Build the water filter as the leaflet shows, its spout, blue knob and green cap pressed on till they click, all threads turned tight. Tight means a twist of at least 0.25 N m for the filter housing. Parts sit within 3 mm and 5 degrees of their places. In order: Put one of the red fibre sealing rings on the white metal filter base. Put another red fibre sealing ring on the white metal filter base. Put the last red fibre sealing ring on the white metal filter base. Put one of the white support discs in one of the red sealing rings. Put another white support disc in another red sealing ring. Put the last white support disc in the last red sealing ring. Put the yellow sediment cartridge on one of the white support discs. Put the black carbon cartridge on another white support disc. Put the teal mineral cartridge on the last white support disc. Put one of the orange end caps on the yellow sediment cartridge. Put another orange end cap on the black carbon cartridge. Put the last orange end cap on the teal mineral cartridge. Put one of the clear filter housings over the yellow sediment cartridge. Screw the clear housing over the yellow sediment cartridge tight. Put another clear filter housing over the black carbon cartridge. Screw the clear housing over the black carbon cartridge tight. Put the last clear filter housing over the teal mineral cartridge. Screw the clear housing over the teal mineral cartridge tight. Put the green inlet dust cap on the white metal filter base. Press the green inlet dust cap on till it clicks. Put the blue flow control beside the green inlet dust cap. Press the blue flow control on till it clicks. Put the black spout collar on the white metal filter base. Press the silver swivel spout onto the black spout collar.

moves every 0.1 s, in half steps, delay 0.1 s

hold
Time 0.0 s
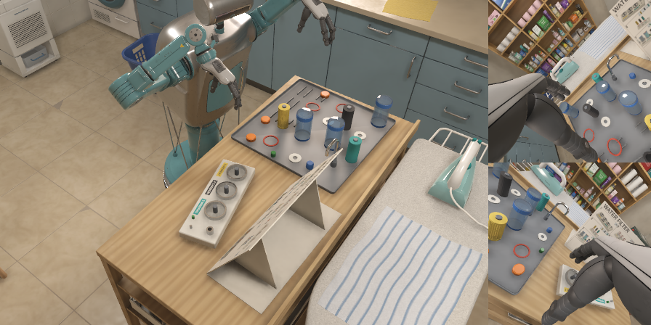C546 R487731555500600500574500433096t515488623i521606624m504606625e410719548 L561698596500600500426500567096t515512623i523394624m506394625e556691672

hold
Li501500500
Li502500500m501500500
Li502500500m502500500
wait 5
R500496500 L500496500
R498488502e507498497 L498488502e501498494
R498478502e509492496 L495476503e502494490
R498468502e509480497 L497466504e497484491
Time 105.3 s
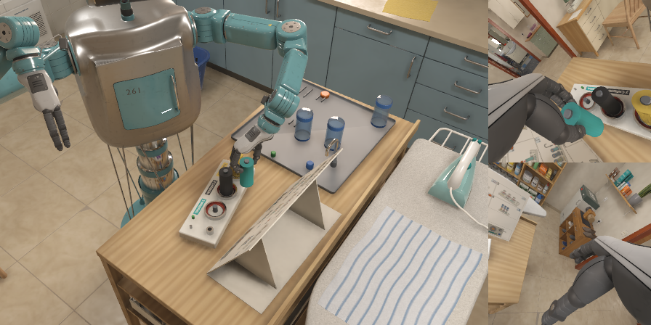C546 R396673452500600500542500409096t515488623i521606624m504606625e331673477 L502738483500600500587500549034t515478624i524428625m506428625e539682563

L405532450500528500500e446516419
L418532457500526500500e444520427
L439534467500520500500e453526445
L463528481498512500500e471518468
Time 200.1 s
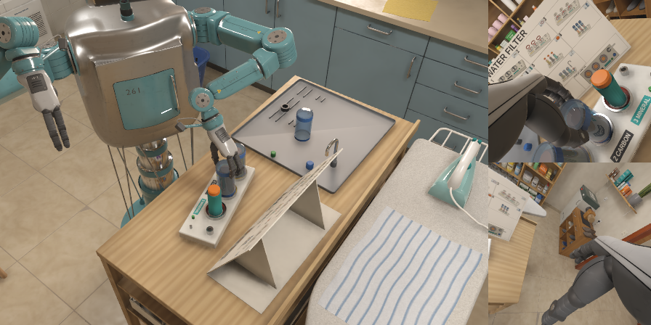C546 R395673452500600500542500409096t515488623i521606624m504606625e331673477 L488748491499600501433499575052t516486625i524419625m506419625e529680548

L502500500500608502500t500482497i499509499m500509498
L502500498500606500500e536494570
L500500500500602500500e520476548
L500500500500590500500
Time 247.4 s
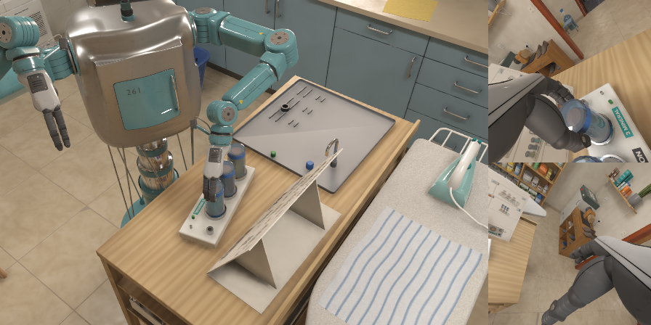C546 R396673452500600500542500409096t515488623i521606624m504606625e331673477 L480748471500600501506499600064t515493624i524414625m506414625e530682549

L498500498498396500500
L500500498498394500500
L500500500500392500500e430508438
L500500502502392500500e420502439
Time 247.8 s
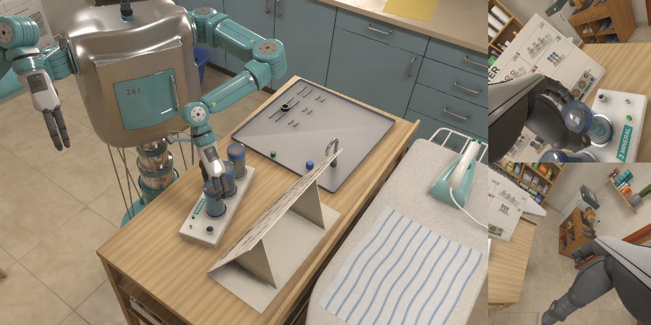C546 R396673452500600500542500409096t515488623i521606624m504606625e331673477 L480748471499600499437500577064t515493624i524414625m506414625e521685539

L500500500502394500500
L500502500500394498500e419514453
L498504502500394498500e413502456
L498500500500394500500e417500465
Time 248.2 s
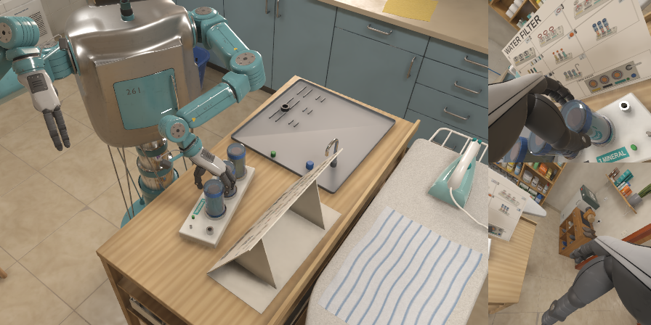C546 R396673452500600500542500409096t515488623i521606624m504606625e331673477 L480748471500600499401500511064t515493624i524414625m506414625e505687528

L498498498500394500500
L500502500500396500500e419520477
L500500500500426500500
L502498500500468500500
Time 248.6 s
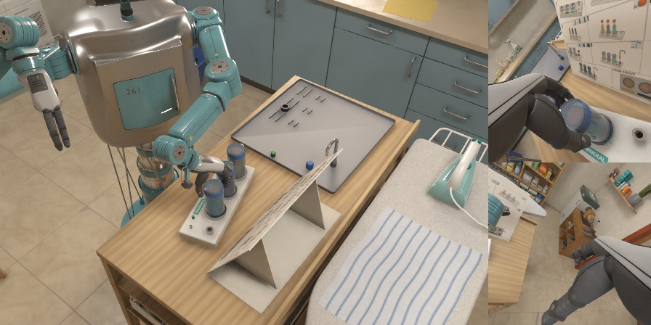C546 R396673452500600500542500409096t515488623i521606624m504606625e331673477 L480748471500600500420500441064t515493624i524414625m506414625e488689522

hold
hold
hold
L500502498500504500500t500495500i499504500m500504500
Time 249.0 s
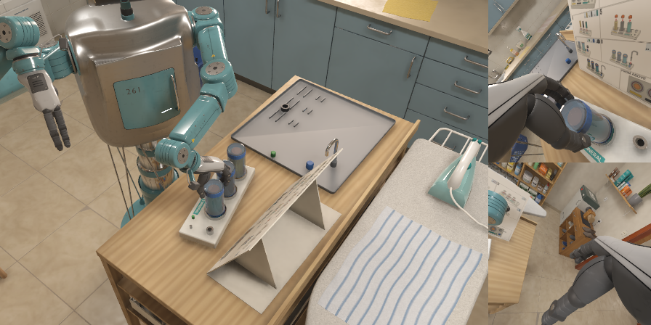C546 R396673452500600500542500409096t515488623i521606624m504606625e331673477 L480748471500600500424500435064t515493624i524414625m506414625e485690521

L500504500500506500500t500490500i499510500m500510500
L500504500500510500500t500497500i500501500m500501500
L500502500500518500500t500493500i500503500m500503499
L500502500500550500500t500487499i500505500m500504499
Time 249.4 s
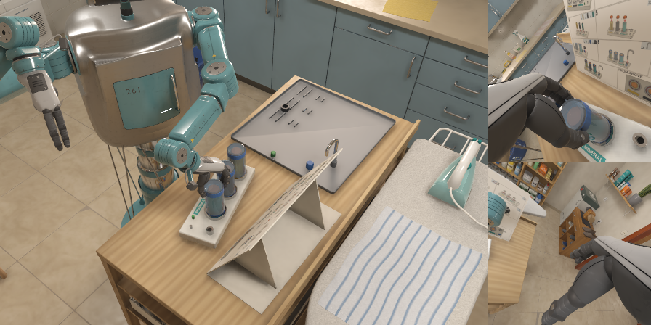C546 R396673452500600500542500409096t515488623i521606624m504606625e331673477 L480748471500600500420500440055t516488624i524418625m506418626e485690521

L502500500498584500500t500483498i499509500m500508499
L502500500498602500500m500507499
L502500500500606500500t501483497i499510499m500509498e574462530
L502500500500606500500t501482497
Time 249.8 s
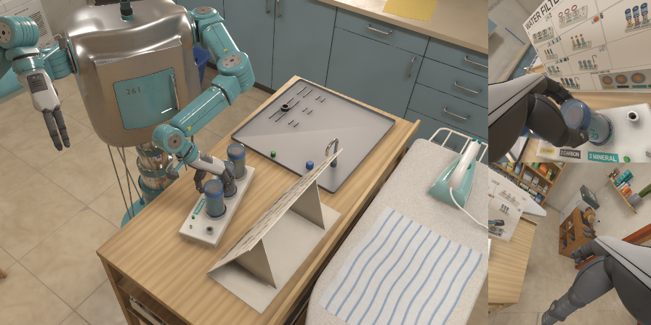C546 R395673452500600500542500409096t515488623i521606624m504606625e331673477 L480749471500600499400500495051t515486625i524420626m506420625e497686524

L502500500500606500500
L500498498500604500500i500508499
L500498498500604500500
L500498498500606500500
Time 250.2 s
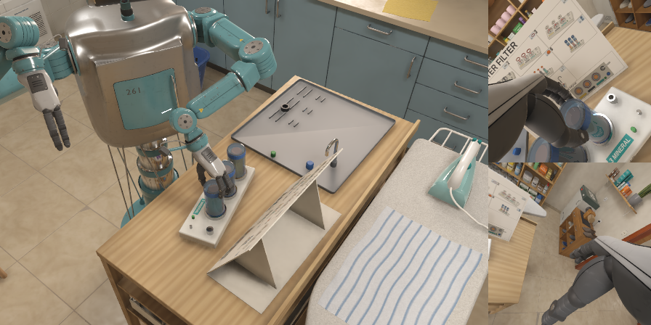C546 R396673452500600500542500409096t515488623i521606624m504606625e331673477 L480749471500600499425500566051t516486624i524420626m506420625e512680533

L500498498500606500500
L500498498500606502500e558494559
L500498500500602502500
L500498500500590500500
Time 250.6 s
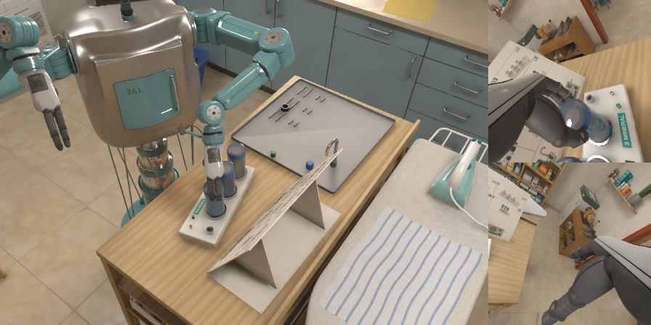C546 R396673452500600500542500409096t515488623i521606624m504606625e331673477 L480749471500600500492500600051t516486624i524420626m506420625e526679545

L500498498500578500500
L500498498500570500500
L500498498500568500500
L498498498500568500500e502546498
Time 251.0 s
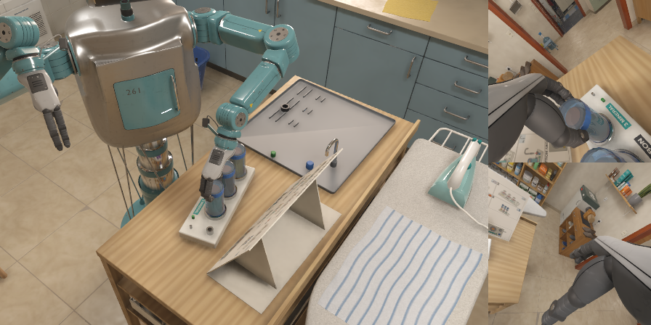C546 R396673452500600500542500409096t515488623i521606624m504606625e331673477 L480749471500600501545499589051t516486624i524420625m506420625e530679549

L498496498498570500500e496564489
L498498500500580500500
L498498500500592500500t498482497
L498498500500602500500
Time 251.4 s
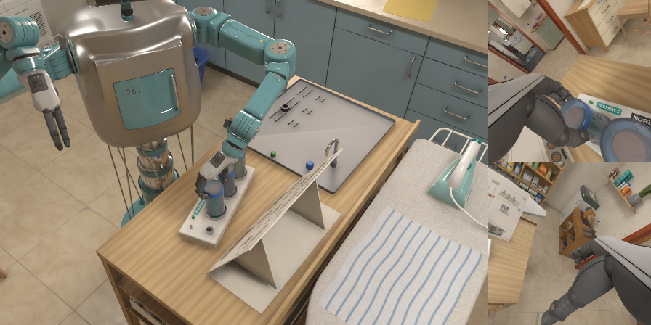C546 R396673452500600500542500409096t515488623i521606624m504606625e331673477 L480749471500600501585500553051t517486624i524420625m506420625e529690548

L498496500500606500500
L498496500500602500500
L498498500502596500500
L498496502502578498500
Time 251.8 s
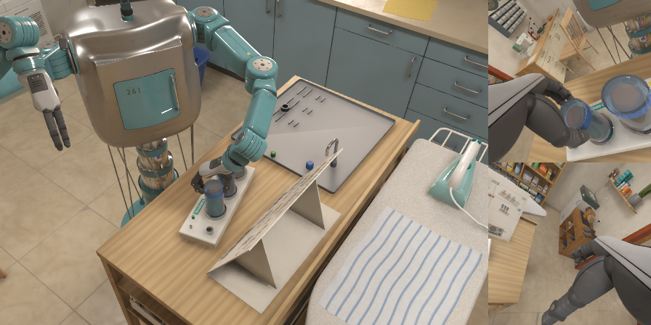C546 R396673452500600500542500409096t515488623i521606624m504606625e331673477 L480749471499600500599501483051t516486624i524419625m506420625e515696534

L498496502500544498500
L498496502500516498500
hold
hold
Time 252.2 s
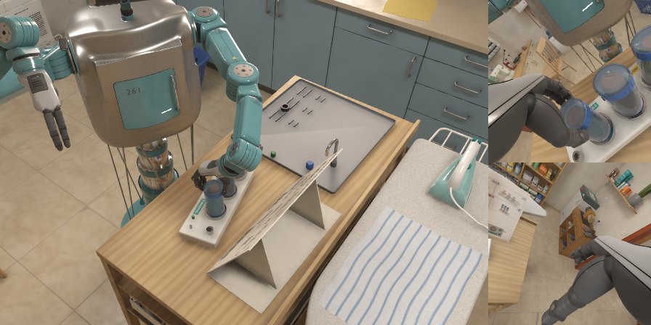C546 R396673452500600500542500409096t515488623i521606624m504606625e331673477 L480749471499600500590501457051t516486624i524420625m506420625e501695526

hold
hold
L498494502500498500500t499489499i499506500m500505500e506490501
L498494502500494500500t500498500i500501500m500501500
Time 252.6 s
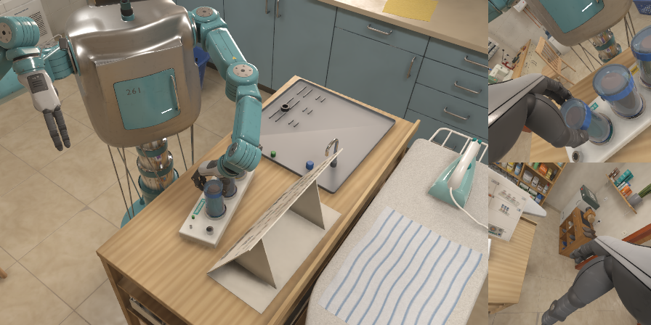C546 R396673452500600500542500409096t515488623i521606624m504606625e331673477 L480749471500600500590500457051t516486624i524420625m506420625e501695526

L498494502500490500500t500501500i500499500m500499500
L500494500500482500500t500501500i500498500m500498500
L500498500500452500500t500501500i500497500m500498500
L502502500500418500500t500501500i500496500m500497500
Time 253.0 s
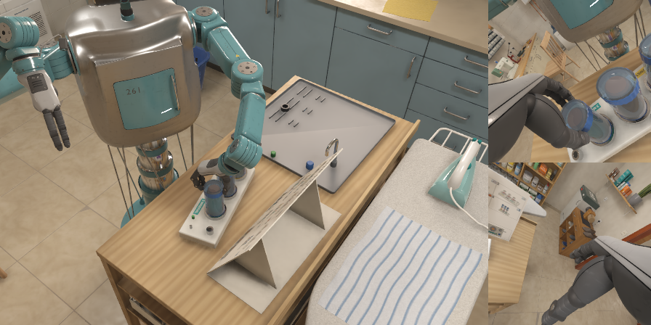C546 R395673452500600500542500409096t515488623i521606624m504606625e331673477 L480748471500600500595500468056t515489625i524418626m506418625e504694528

L502502502500400500500t500505500i500496500m500495500e604496576
L502500502500396500500t500504500m500497500
L500500502500402502500m500498500
L500500500500410502500e548458551
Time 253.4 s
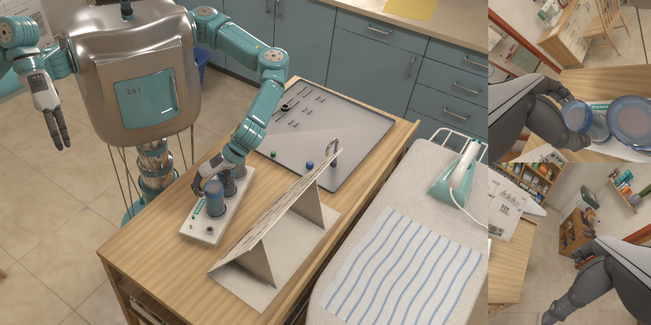C546 R396673452500600500542500409096t515488623i521606624m504606625e331673477 L480748471501600501593499537063t515493625i524414626m506414625e524693542

L500500500500416502500
L500500500500424502500e513436519
L500500502500430502500
L500500502500430500500e499470504
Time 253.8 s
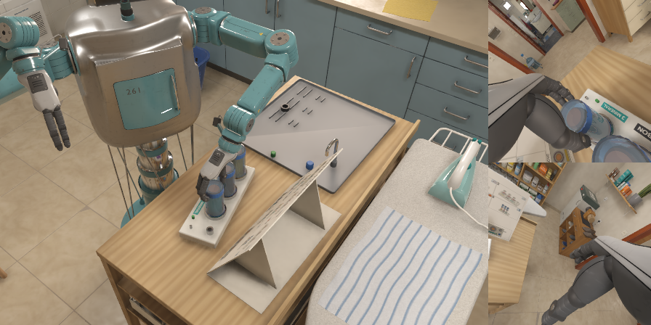C546 R396673452500600500542500409096t515488623i521606624m504606625e331673477 L480748471500600500557500582064t515493625i524414626m506414625e530683549

L498502502500426500500e502518500
L500500498500422502500e497538491
L503500496498414502500
L501498496498402500500
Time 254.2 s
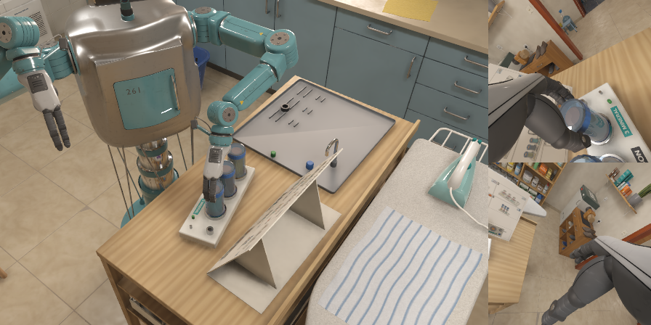C546 R396673452500600500542500409096t515488623i521606624m504606625e331673477 L480748472499600501507499600064t515493625i524414626m506414625e530683549

L498498498500396500500
L498500498500394500500e438504438
L500500498500392498500
L500500500500392498500e420498439
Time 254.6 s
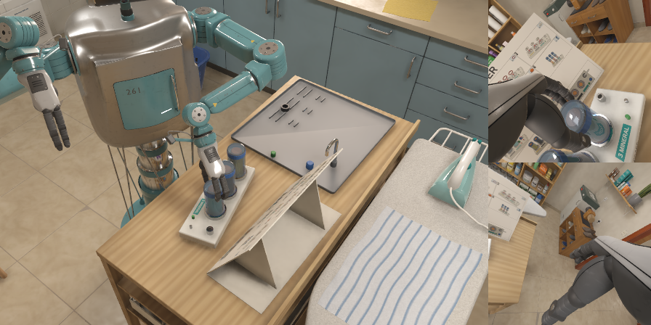C546 R396673452500600500542500409096t515488623i521606624m504606625e331673477 L480748471499600499438500578064t515493625i524414626m506414625e522685539

L500502502500394500500
L500500502500394498500e419512453
L500504502502394500500e416504456
L498500500502394500500e417498465
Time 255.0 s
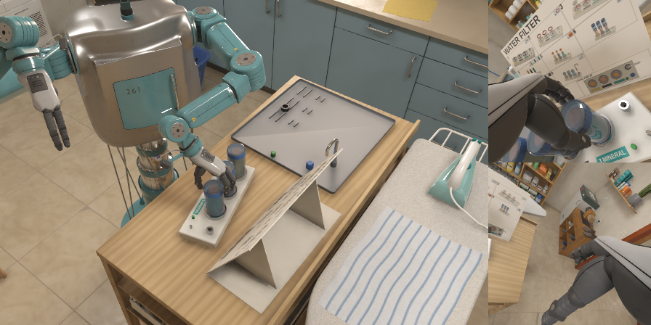C546 R396673452500600500542500409096t515488623i521606624m504606625e331673477 L480748471500600499401500512064t515493625i524414626m506414625e506687528

L498498498500394500500
L500500500500396498500e419524477
L502500500500422498500e434512484
L502498498498462500500
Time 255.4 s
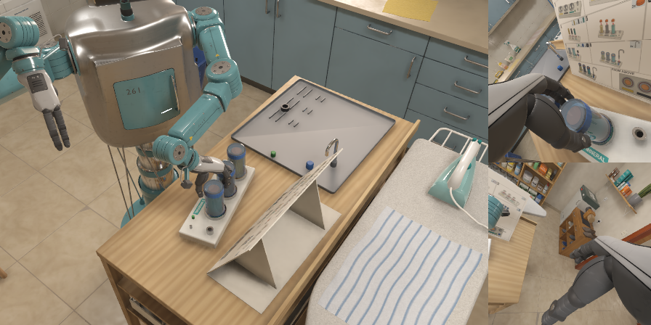C546 R395673452500600500542500409096t515488623i521606624m504606625e331673477 L480748471500600500419500441064t515493625i524414626m506414625e488689522

hold
L500502500500500500500
L500502500
hold
